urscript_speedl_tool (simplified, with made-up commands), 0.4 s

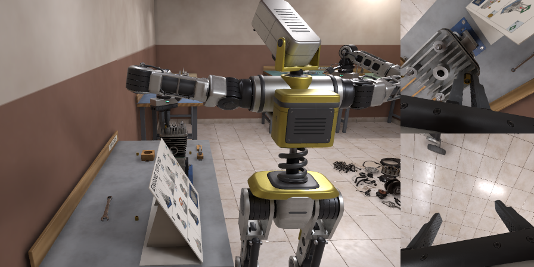R 653 290 1390, 0 100 1, -52 -1 86, 100. L -153 384 1272, 0 100 0, -76 0 -65, 14. Base. Camera 1431, 0 32 95, 100 0 0

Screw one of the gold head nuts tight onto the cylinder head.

right: speedl(in_tool([0.000, 0.000, 0.000, 0.00, 0.00, 0.00]), a=5)
right: rq_move(24)
left: speedl(in_tool([0.000, 0.000, 0.000, 0.00, 0.00, -0.01]), a=5)
left: rq_move(200)
set_base([0.000, 0.000, 0.000])
